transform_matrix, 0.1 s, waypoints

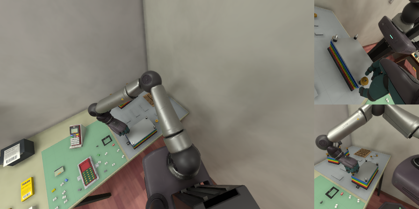R 358 266 956, 0 -1 -100, -65 -76 1, 22, tips 15 21 125, 15 73 125, 6 44 72, -10 41 63, -22 39 57. Base. Camera 14 134 1639, 58 -17 -80, -28 -96 0
matrix: 0.756 -0.655 -0.005 0.358 -0.655 -0.756 -0.010 0.266 0.003 0.011 -1.000 0.956; gripper: 0.022; thumb: 0.015 0.021 0.125; index: 0.015 0.073 0.125; middle: 0.006 0.044 0.072; ring: -0.010 0.041 0.063; little: -0.022 0.039 0.057
base: 0.000 0.000 0.000

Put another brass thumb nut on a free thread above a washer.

matrix: 0.873 -0.488 -0.004 0.358 -0.488 -0.873 -0.013 0.265 0.003 0.014 -1.000 0.971; gripper: 0.024; thumb: 0.016 0.020 0.124; index: 0.015 0.074 0.125; middle: 0.006 0.044 0.074; ring: -0.010 0.041 0.064; little: -0.021 0.039 0.059
base: 0.000 0.000 0.001
